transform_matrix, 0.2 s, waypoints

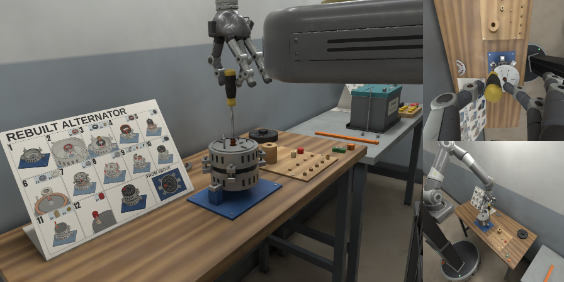R 418 -290 313, 0 0 -100, -94 34 0, 41, tips 0 -33 176, 30 107 170, 0 31 178, -30 106 171. Base. Camera 21 530 433, 47 -82 -31, -88 -48 -7
matrix: -0.339 -0.941 -0.002 0.418 -0.941 0.339 0.002 -0.290 -0.002 0.003 -1.000 0.313; gripper: 0.041; thumb: 0.000 -0.033 0.176; index: 0.030 0.107 0.170; middle: 0.000 0.031 0.178; ring: -0.030 0.106 0.171
base: 0.000 0.000 0.000

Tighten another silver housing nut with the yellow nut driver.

matrix: 0.117 -0.993 -0.003 0.418 -0.993 -0.117 0.001 -0.290 -0.002 0.003 -1.000 0.313; gripper: 0.043; thumb: 0.000 -0.034 0.176; index: 0.030 0.121 0.160; middle: 0.000 0.033 0.178; ring: -0.030 0.121 0.160
